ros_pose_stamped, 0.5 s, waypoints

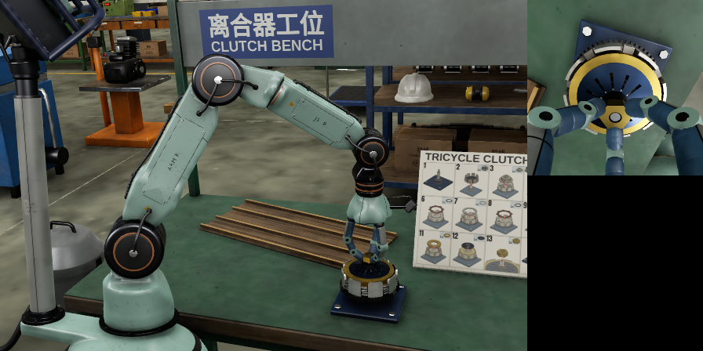R 219 -431 125, 0 1 -100, -97 23 0, 22, tips 0 -19 146, 16 10 146, -16 9 146. Base. Camera -990 -679 772, 87 35 -34, 35 -93 -7
pose: {position: {x: 0.2193, y: -0.4310, z: 0.1245}, orientation: {x: -0.619, y: 0.785, z: 0.004, w: 0.004}}
gripper: {position: 0.0217}
thumb: {thumb_x: 0.0000, thumb_y: -0.0187, thumb_z: 0.1462}
index: {index_x: 0.0164, index_y: 0.0098, index_z: 0.1458}
middle: {middle_x: -0.0165, middle_y: 0.0091, middle_z: 0.1463}
base: {forward: 0.0000, left: 0.0000, turn_left: 0.000}

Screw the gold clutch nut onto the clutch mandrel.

pose: {position: {x: 0.2194, y: -0.4312, z: 0.1235}, orientation: {x: -0.534, y: 0.845, z: 0.002, w: 0.000}}
gripper: {position: 0.0343}
thumb: {thumb_x: 0.0000, thumb_y: -0.0257, thumb_z: 0.1464}
index: {index_x: 0.0225, index_y: 0.0133, index_z: 0.1461}
middle: {middle_x: -0.0226, middle_y: 0.0126, middle_z: 0.1467}
base: {forward: 0.0000, left: 0.0001, turn_left: 0.000}
